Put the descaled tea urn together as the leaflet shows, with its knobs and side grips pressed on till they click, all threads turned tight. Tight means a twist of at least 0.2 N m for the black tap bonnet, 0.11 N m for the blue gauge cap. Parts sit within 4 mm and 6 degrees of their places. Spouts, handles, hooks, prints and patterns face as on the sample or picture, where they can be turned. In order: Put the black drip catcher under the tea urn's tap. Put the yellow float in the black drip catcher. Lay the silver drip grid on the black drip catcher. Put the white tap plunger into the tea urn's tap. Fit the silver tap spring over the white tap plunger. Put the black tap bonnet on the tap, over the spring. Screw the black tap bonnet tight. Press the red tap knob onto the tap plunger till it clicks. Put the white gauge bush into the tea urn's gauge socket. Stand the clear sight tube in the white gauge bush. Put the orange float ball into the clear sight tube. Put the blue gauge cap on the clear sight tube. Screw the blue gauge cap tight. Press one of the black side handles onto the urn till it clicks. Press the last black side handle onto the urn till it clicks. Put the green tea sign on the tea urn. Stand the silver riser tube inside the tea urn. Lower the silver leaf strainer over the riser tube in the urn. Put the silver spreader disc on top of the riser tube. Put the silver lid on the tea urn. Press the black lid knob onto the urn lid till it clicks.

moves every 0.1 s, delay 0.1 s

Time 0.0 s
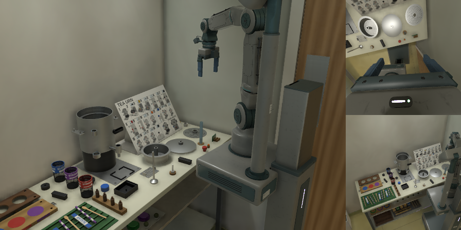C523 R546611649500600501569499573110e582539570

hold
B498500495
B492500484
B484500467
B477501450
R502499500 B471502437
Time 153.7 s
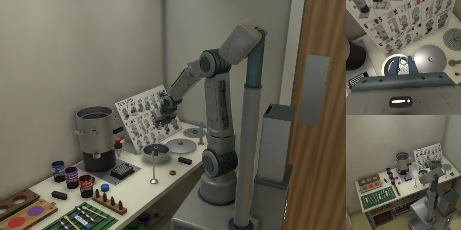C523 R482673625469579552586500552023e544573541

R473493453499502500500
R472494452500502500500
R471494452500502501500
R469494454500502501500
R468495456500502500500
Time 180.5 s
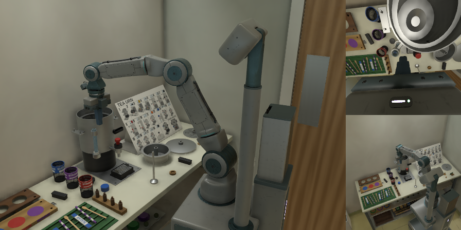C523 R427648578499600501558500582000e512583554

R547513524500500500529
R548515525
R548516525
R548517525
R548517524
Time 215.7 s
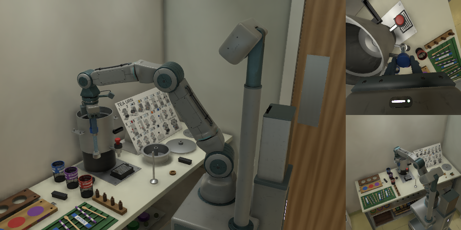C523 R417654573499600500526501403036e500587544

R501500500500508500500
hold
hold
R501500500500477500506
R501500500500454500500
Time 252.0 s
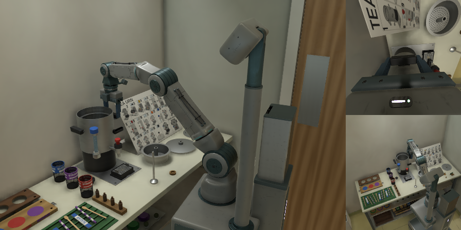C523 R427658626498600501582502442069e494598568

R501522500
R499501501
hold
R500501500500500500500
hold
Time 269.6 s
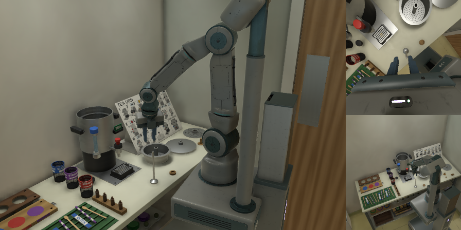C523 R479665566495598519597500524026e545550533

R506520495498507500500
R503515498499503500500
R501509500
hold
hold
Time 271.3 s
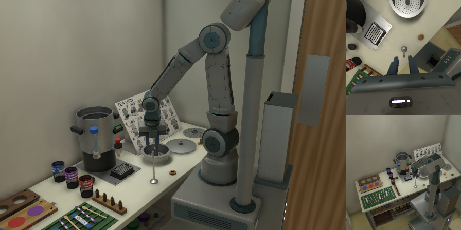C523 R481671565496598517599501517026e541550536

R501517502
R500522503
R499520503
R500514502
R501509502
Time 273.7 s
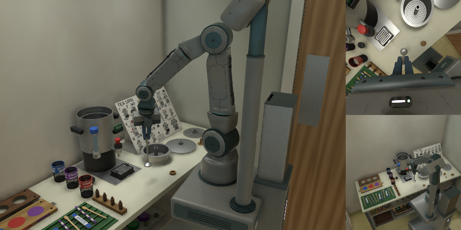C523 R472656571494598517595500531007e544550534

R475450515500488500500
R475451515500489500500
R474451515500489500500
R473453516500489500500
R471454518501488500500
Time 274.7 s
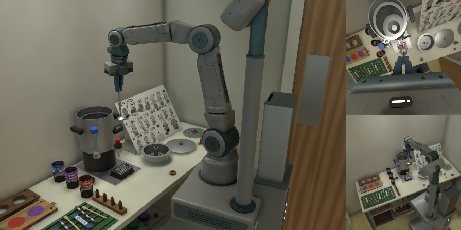C523 R443610587489598514576500565007e530552545

R452495529500488500500e457522538
R452505529500489500500e456527538
R456513527500490500500
R462517522501492501500
R474521515501495501500
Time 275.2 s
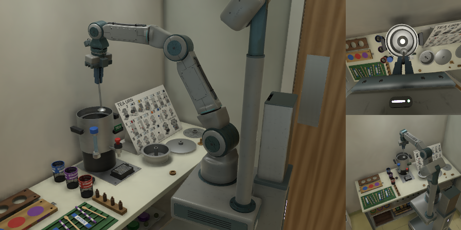C523 R419608600487599510561500579007e507564563

R487524509
R496531504
R499539501
R500547500
R501550500
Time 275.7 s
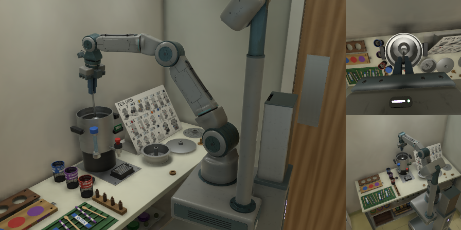C523 R411626604485598511558500582007e501570567

R501545500
R501537499
R501527500
R501518500
R500509500
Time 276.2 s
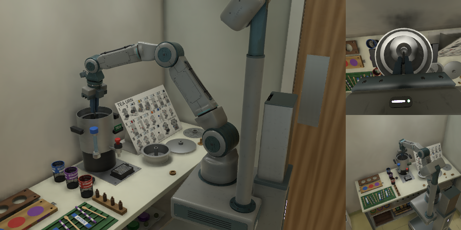C523 R411645604485598511558500582007e500571568

hold
hold
hold
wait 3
R501504500
R501509500
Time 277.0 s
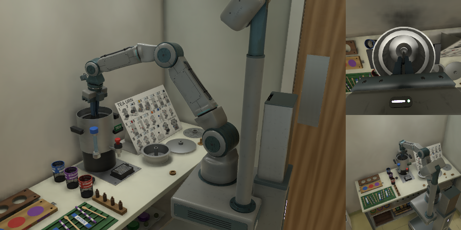C523 R411647604485598511558500582007e500571568

R500511500
R500509500
hold
hold
R500500500
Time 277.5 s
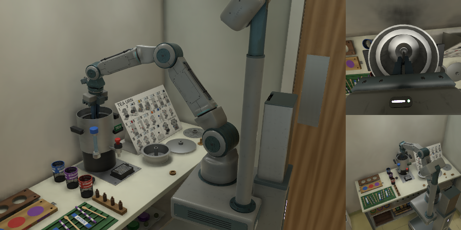C523 R411651604485598511558500582007e500572569

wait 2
R500501500
R500503500
R500504500
R500503500
R500502500
R500502500
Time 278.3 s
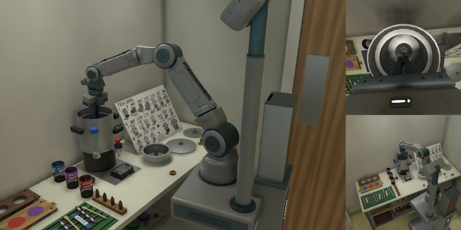C523 R411653604485598511558500582007e499572569

hold
hold
hold
R501500500500500500508
hold
hold
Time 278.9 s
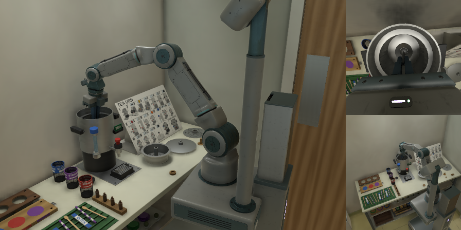C523 R411653604485598511558500582015e499572569

hold
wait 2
R501490499
R503480498
R506468497
R510463497
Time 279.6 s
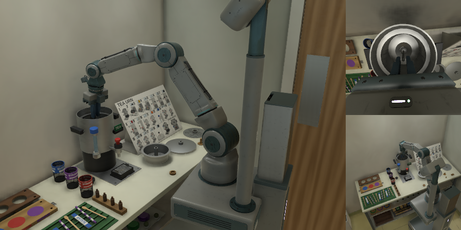C523 R412648604485598511558500582015e500571568

R517467499499500499500
R526475501499500499522
R536488505499500498500
R544500508499500498500
R548512510498500498500
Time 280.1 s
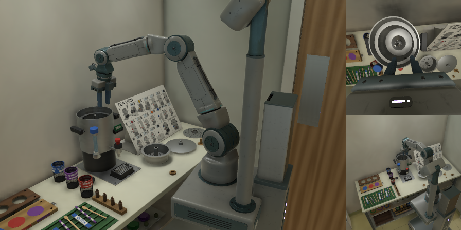C523 R427636605487599510557499582037e513562564

R550521511498500497500e527490499
R548528511498500497500
R546533510498500497500
R542537509498500498500
R540540509498500498500
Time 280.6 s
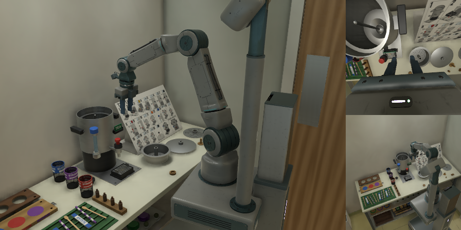C523 R451651612492599506557500582037e524558564

R538542509498500497500
R536544508498500497500
R533545507498500497500
R532546506498500497500
R530546506498500498500
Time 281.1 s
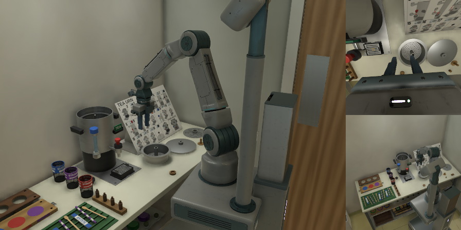C523 R470674617497600503557500582037e525561572

R528545506499500498500
R523539505499501498500
R516533503
R509524502500500499500
R505517501
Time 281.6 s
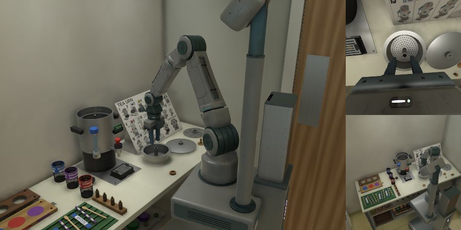C523 R480692619499600501558500582037e522566580

R501508500
hold
hold
hold
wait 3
R500509501
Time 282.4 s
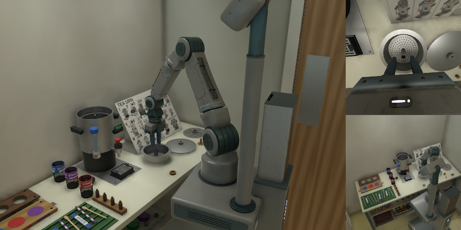C523 R480695620500600501558499582037e521568582

R500517501
R500521500
R500518500
R500514500
R500508500
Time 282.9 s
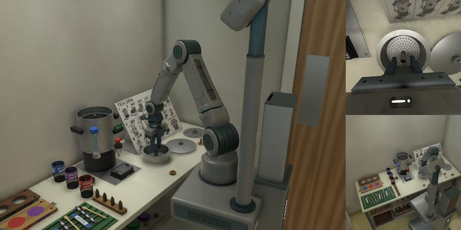C523 R480704620500600501558499582037e517573587

R500504500
hold
hold
R500499500500500500475
hold
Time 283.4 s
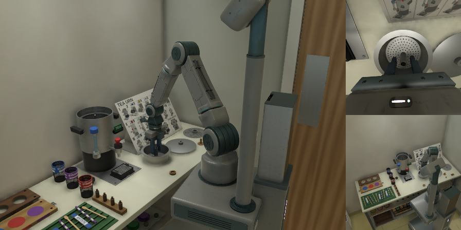C523 R480705620500600501558499582034e516573587

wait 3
R500500500500500500490
hold
hold
R500490499
R499479498
R496466494
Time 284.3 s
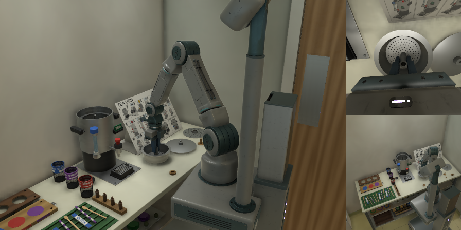C523 R480701619500600501558499582019e518571585

R493457490
R491450487
R490447485
R488446483499500501500
R487447483
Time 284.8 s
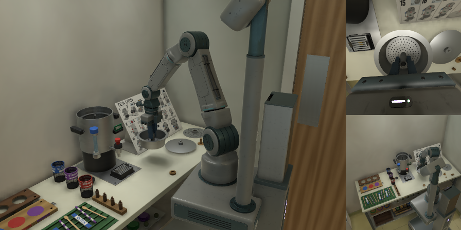C523 R476679613500600501558499582019e524561572

R487447483
R485447483
R481448484
R477450486
R471453489
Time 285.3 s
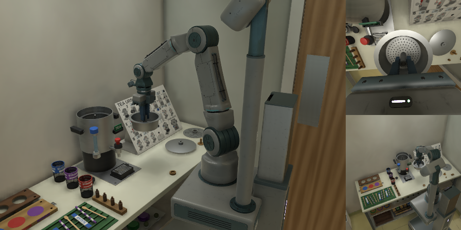C523 R469651604499600501558500582019e531554557

R466456492
R459461495e487505511
R454466499
R450473504
R447480505500500500500
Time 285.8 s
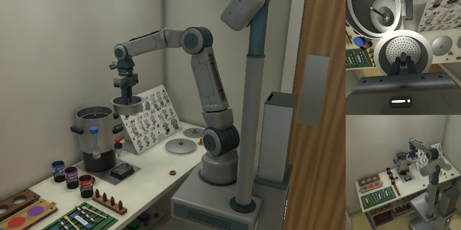C523 R446629600499600500558500582019e523557560

R445487507
R444492509
R447499509
R452506508
R464515506
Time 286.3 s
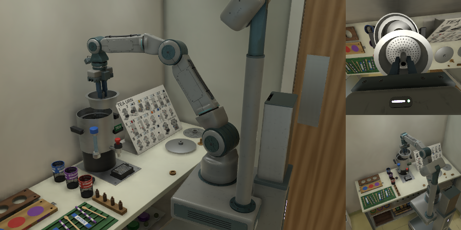C523 R418626603500600500558500582019e500572570

R477521504
R489521502
R496516501
R499508500
hold
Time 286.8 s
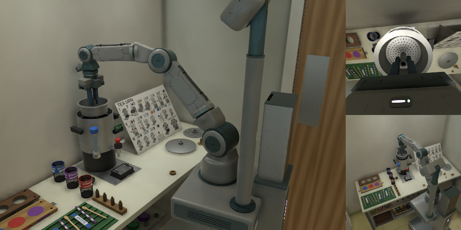C523 R411635604499600500558500582019e494578572

hold
R501500500
hold
hold
R500499500
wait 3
R500501500
R500503500501500500500
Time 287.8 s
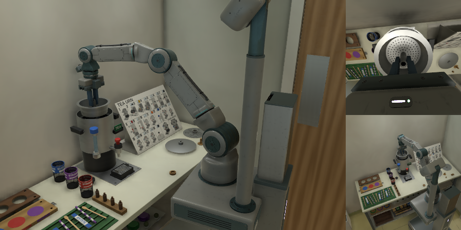C523 R412635604499600500558500582019e494578572

R501505500
R501505500
R500504500
R500503500
R500502500
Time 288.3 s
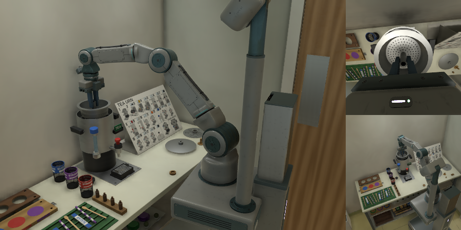C523 R412637604499600501558500582019e494577572

R500502500
R500502500
R500502500
R500502500
hold
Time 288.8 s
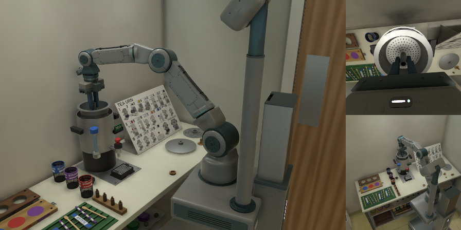C523 R412639604499600501558500582019e494578572

R500501500
hold
hold
hold
R501504500
R501509500
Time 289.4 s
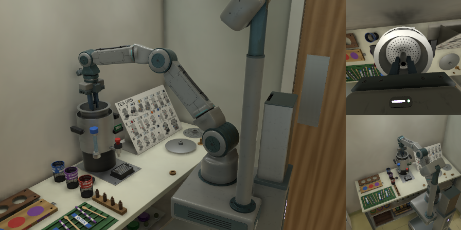C523 R412640604499600501558500582019e494578572

R501515500
R500519500
R500521500
R500521500
R500517500
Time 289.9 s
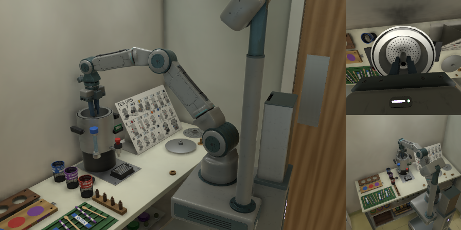C523 R412648604499600501558500582019e494578573

R500513500
R500507499
R501502499
hold
hold
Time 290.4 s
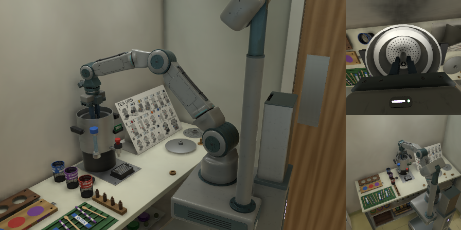C523 R412653604499600501558500582019e493579573

hold
R500502500e500503504
R500504500e500503504
R500505501
R500503500
R500502500
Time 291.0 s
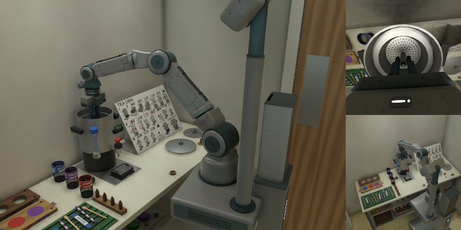C523 R412655604499600501558500582019e493580574

hold
hold
R500502500500500500510
R500502500500500500508
hold
hold
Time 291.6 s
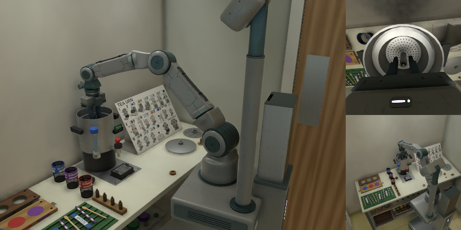C523 R411655604499600501558500582027e493580575

hold
hold
R507494496
R514486490
R521476484
R524471481
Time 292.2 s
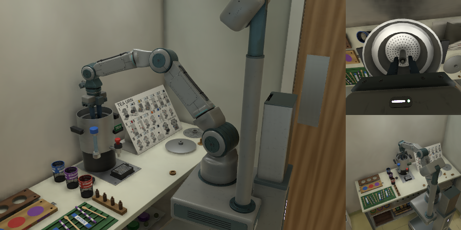C523 R414653602499600501558500582027e496577573

R520468485
R514468492500500500523
R511476501
R514485509
R522493519
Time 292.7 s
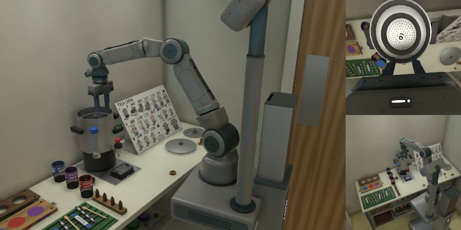C523 R424637597499600501558500582050e507566567

R531499526
R539503532
R543506535
R544509537
R544511537
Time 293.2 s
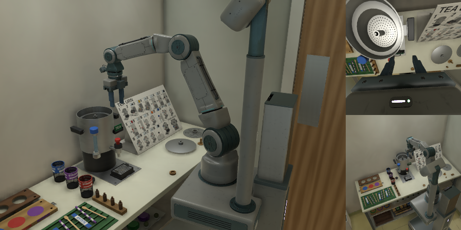C523 R442638613499600501558500582050e518563570

R544511536
R544512535e518499512
R543515535
R543518536
R542519535
